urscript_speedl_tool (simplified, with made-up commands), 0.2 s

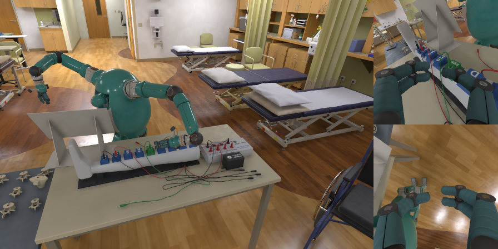R -998 653 1437, 2 100 0, -78 2 62, 19, tips 0 -18 130, 12 17 131, -12 18 130. L -154 688 1002, -92 32 24, 34 31 89, 19, tips 0 19 130, 12 -18 130, -12 -17 131. Base. Camera 912, 1 49 87, 100 -2 0

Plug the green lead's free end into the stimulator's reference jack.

right: speedl(in_tool([0.000, 0.000, 0.000, 0.00, 0.00, 0.00]), a=5)
right: rq_move(217)
right: set_thumb([0.000, 0.000, 0.000])
right: set_index([0.000, 0.000, 0.000])
right: set_middle([0.000, 0.000, 0.000])
left: speedl(in_tool([-0.042, -0.084, 0.019, -0.82, -0.45, 0.72]), a=5)
left: rq_move(217)
left: set_thumb([0.000, 0.000, 0.000])
left: set_index([0.000, 0.000, 0.000])
left: set_middle([0.000, 0.000, 0.000])
set_base([0.000, 0.000, 0.00])
